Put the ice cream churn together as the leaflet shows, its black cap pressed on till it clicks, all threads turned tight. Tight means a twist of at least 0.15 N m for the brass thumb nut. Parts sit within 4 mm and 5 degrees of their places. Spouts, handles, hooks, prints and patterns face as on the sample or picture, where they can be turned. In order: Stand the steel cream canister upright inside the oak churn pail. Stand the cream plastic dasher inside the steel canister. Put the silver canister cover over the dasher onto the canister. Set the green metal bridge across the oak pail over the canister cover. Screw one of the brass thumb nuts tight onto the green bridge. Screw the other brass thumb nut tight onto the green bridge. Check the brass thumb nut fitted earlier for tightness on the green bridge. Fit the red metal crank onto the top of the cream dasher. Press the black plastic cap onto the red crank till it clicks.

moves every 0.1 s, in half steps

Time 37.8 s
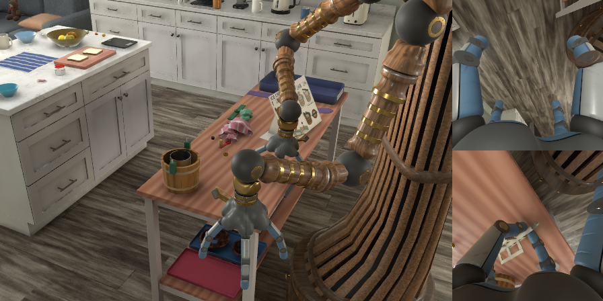C530 R551759657490599503471500404007t500486679i644500659m500513679r356500659e564653753 L512724501500600500499500600195t500610679i610500679m500390679r390500679e594688556

Rt500504498i492500506m500494497r506500505
Ri492500506m500495498r508500506
R502492500i493500505r507500506
R502480500r506500505
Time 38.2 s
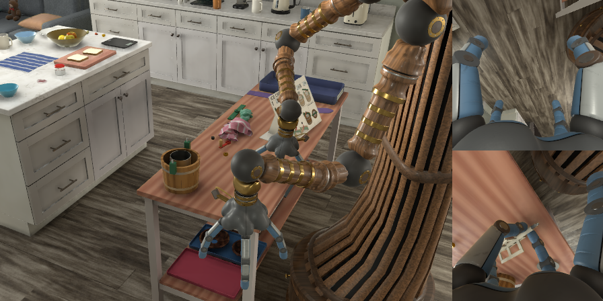C530 R551757657490599502471500404006t500486679i635500666m500513679r363500665e564652753 L512724501500600500499500600195t500610679i610500679m500390679r390500679e594688556

R500464502
R495450503502500500500r500500499
R491438503502500502500i499500501r499500499
R485430506501500504500r501500500
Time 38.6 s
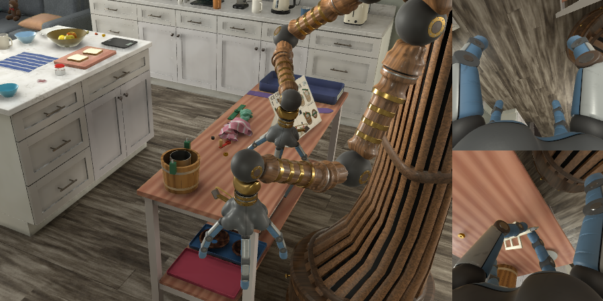C530 R549746658489599503471500404006t500486679i633500667m500513679r365500666e562649755 L512724501500600500499500600195t500610679i610500679m500390679r390500679e594688556

R474428510503500507500
R466432511503500507500
R462442510501500506500
R464454511501500506500
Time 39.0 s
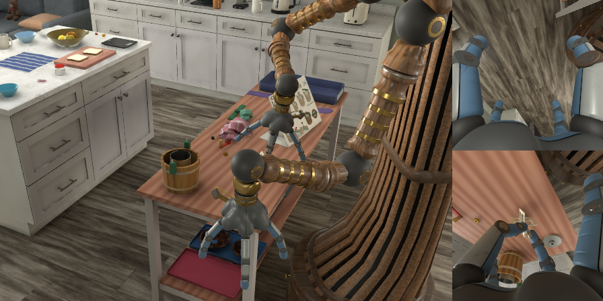C530 R541732660484599504471499404006t500487679i633500668m500513680r367500668e559642759 L512724501500600500499500600195t500610679i610500679m500390679r390500679e594688556

R466460511
R468462509502500502500e481470505
R472466510502500502500
R478472509
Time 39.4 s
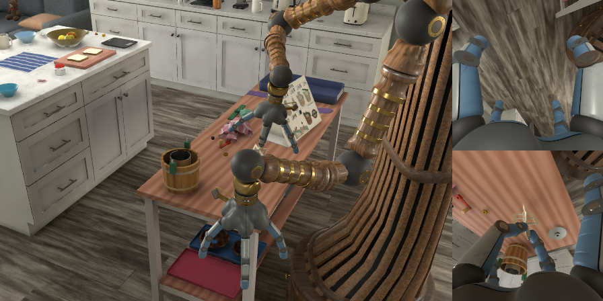C530 R535724662483598505471500404006t500487679i633500668m500513680r367500668e556636761 L512724501500600500499500600195t500610679i610500679m500390679r390500679e594688556

R485480506500500502500
hold
hold
hold
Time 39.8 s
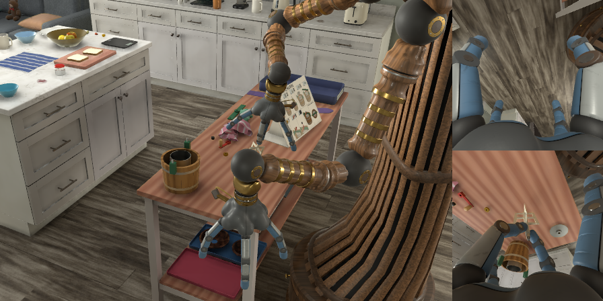C530 R533723663482598505471500404006t500487679i633500668m500513680r367500668e555635761 L512724501500600500499500600195t500610679i610500679m500390679r390500679e594688556

R500484500t500507496m500489494
R496466499t500511494i497500502m500482490r503500502
R483446495500504500500t500515491i493500504m500478486r507500505
R469434491498506498500i492500505r508500505
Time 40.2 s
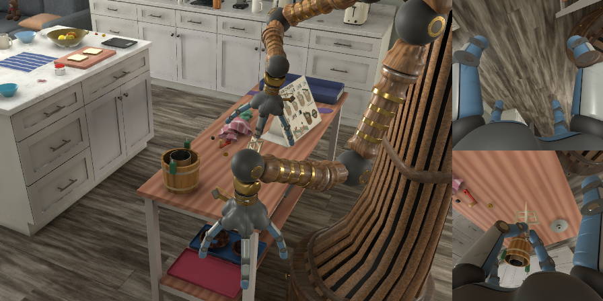C530 R530714662483598505469499405004t500487678i629500670m500511679r371500670e554632762 L512724501500600500499500600195t500610679i610500679m500390679r390500679e594688556

R448430486496512497500t500514492i492500505r508500505
R430432483494516497500i492500505r508500504
R418440481493520495500r507500504
R412450478493524495500e468486473
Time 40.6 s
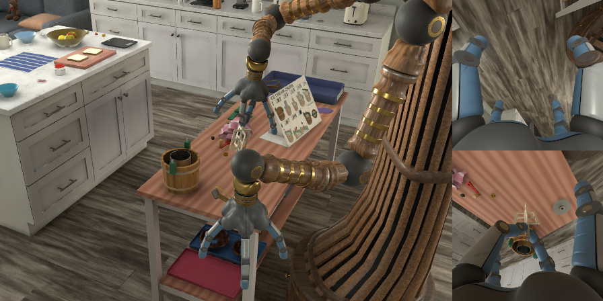C530 R514700658487599502457497410004t500488678i620500676m500511679r380500675e548629759 L512724501500600500499500600195t500610679i610500679m500390679r390500679e594688556

R408458478491528495500r505500502e467490467
R406464477491530495500e467492465
R406470477491530493500
R404474477491530493500
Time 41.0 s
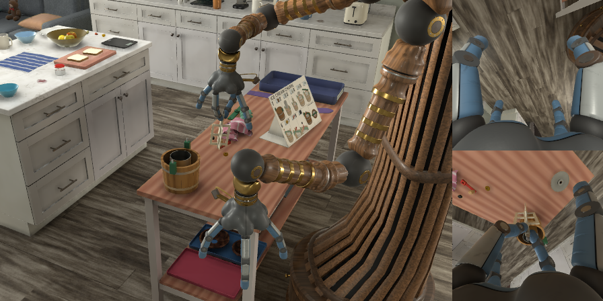C530 R496694654493600499440495420004t500488678i620500676m500511679r384500677e541626751 L512724501500600500499500600195t500610679i610500679m500390679r390500679e594688556

R402480477493532493500
R402484479493532493500e462488446
R402488477493530493500e460484443
R402494479495526495500e461486437
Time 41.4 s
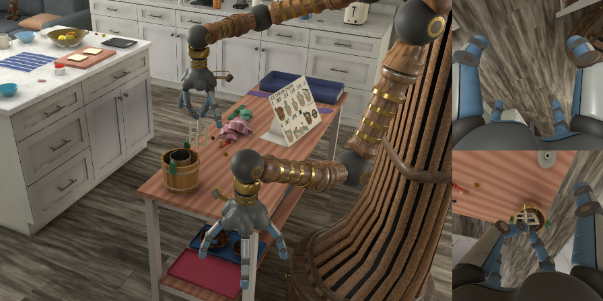C530 R474690648500600495422497437004t500488678i620500676m500511679r384500677e533624739 L512724501500600500499500600195t500610679i610500679m500390679r390500679e594688556

R412504480496522497500e467488438
R426510484496516497500e472490443
R453516491498510500500
R476516496
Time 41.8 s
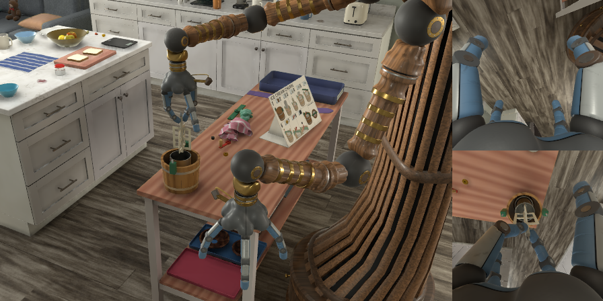C530 R457693644504600492415499448004t500488678i620500676m500511679r384500677e527622727 L512724501500600500499500600195t500610679i610500679m500390679r390500679e594688556

R492510501
hold
hold
hold
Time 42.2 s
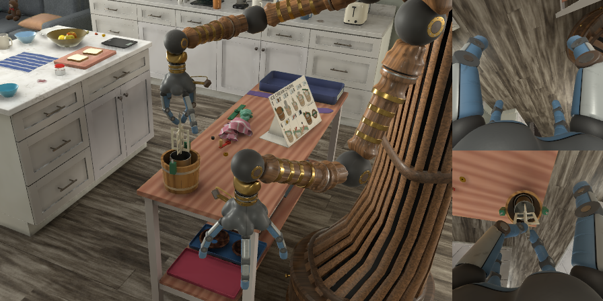C530 R457694644502600492415498448004t500488678i620500676m500511679r384500677e527623726 L512724501500600500499500600195t500610679i610500679m500390679r390500679e594688556

R502500502500502500500
R502502502
R500506502
R500508502
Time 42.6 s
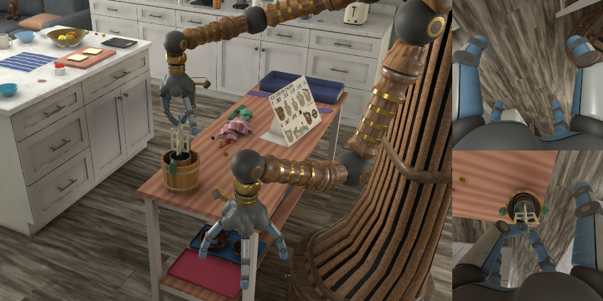C530 R456695644502600492414498449004t500488678i620500676m500511679r384500677e527623726 L512724501500600500499500600195t500610679i610500679m500390679r390500679e594688556

R502510502
R504510503
R504508503
R502508502
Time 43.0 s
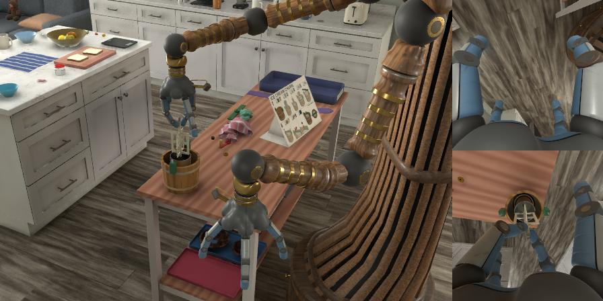C530 R456697644502600492414498449004t500488678i620500676m500511679r384500677e527624726 L512724501500600500499500600195t500610679i610500679m500390679r390500679e594688556

R502510500
R502510500
R502510500
R502508502
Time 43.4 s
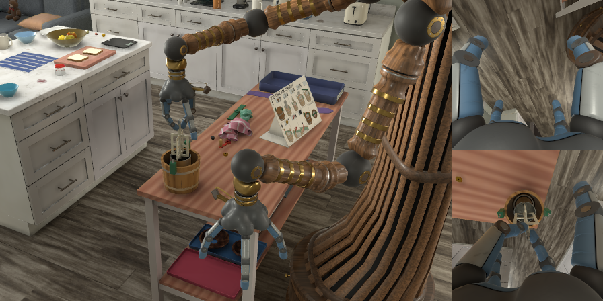C530 R456700644502600492414498449004t500488678i620500676m500511679r384500677e527626725 L512724501500600500499500600195t500610679i610500679m500390679r390500679e594688556

R502508502
hold
hold
hold
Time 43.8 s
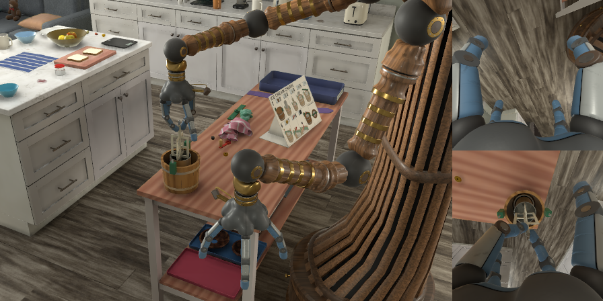C530 R456701644502600492414498449004t500488678i620500676m500511679r384500677e528626725 L512724501500600500499500600195t500610679i610500679m500390679r390500679e594688556

hold
hold
R504496501
hold
hold
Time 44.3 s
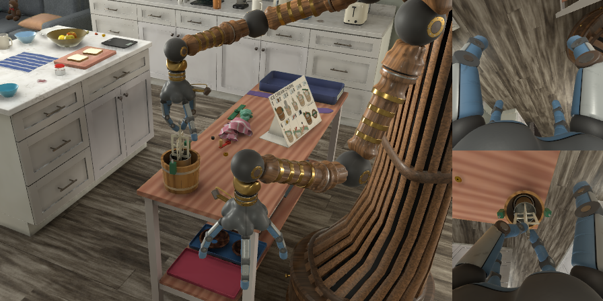C530 R456701644502600492414498449004t500488678i620500676m500511679r384500677e528626725 L512724501500600500499500600195t500610679i610500679m500390679r390500679e594688556

hold
R502514502
R502532502e502510490
R504550501e504516486
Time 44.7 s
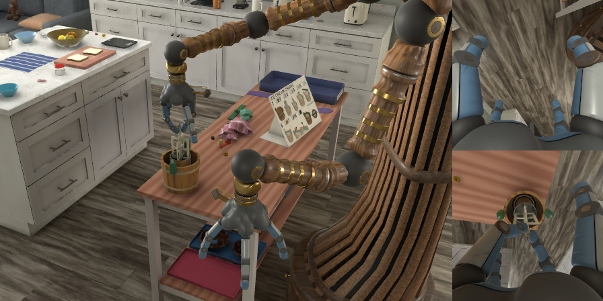C530 R456705645502600492414498449004t500488678i620500676m500511679r384500677e528628724 L512724501500600500499500600195t500610679i610500679m500390679r390500679e594688556

R502562500e507524483
R504568501e507528479
R502566502e507528479
R502552502e507522481
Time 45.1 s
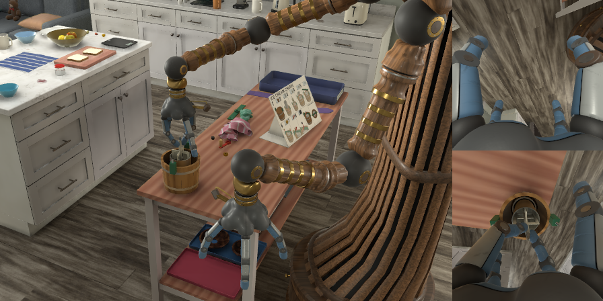C530 R456719644503600492414498449004t500488678i620500676m500511679r384500677e530633721 L512724501500600500499500600195t500610679i610500679m500390679r390500679e594688556

R504538503e504516484
R502526502e502510486
R504520501e500508488
R502508500
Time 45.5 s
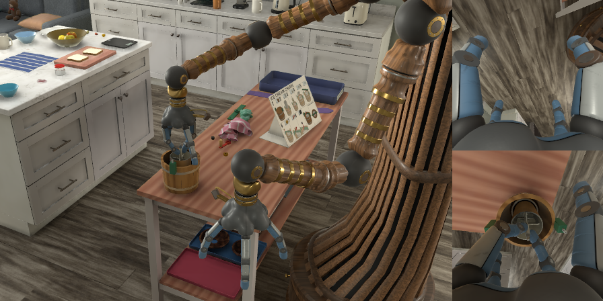C530 R456726645503600492414498449004t500488678i620500676m500511679r384500677e531636719 L512724501500600500499500600195t500610679i610500679m500390679r390500679e594688556

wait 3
R502498502t500507496m499489494
Rt500499500m500499500
Rm500501500
R502496500t500499500m500502500
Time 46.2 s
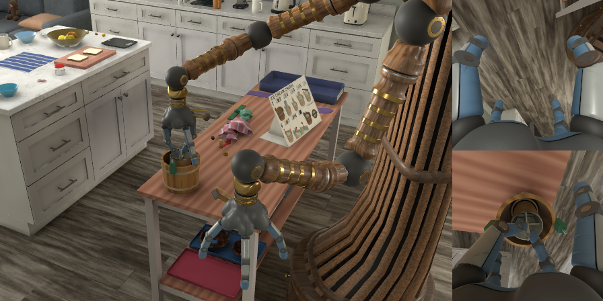C530 R456726645502600492414498449007t500486679i620500676m500513680r384500677e531636719 L512724501500600500499500600195t500610679i610500679m500390679r390500679e594688556

R502484500t500499499m500502499
R502468500t500498499m500502499
R502448502t500491500i511500494m500509500r487500494
R506436501t500486500i515500491m500514500r480500489
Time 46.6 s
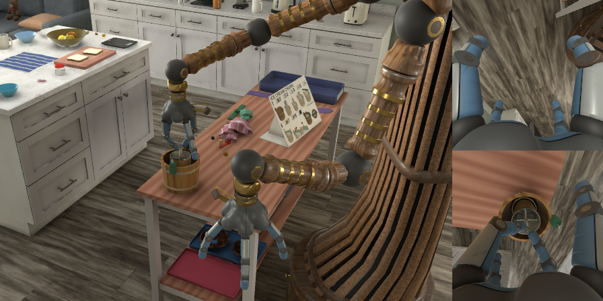C530 R456718644502600492414498449018t500480678i625500673m500518679r378500674e530634721 L512724501500600500499500600195t500610679i610500679m500390679r390500679e594688556

R517444497i515500491m500514500r480500488
R530460490t500493500i511500492r485500489e496488512
R556480478i509500493r488500491e504500513
R578494470502500498500r491500493e511514510
